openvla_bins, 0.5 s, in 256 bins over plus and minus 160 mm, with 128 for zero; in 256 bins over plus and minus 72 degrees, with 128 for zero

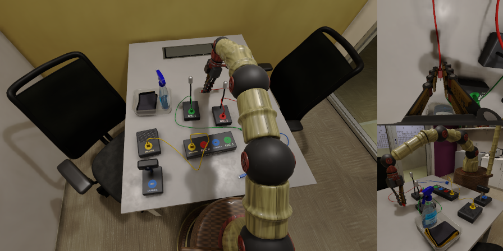R 104 -219 1071, -19 57 80, 30 81 -51, 12. Base. Head 3 58. Camera 854, 0 -52 -85

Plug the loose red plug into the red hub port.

126 70 45 129 143 146 1 128 128 128 128 128
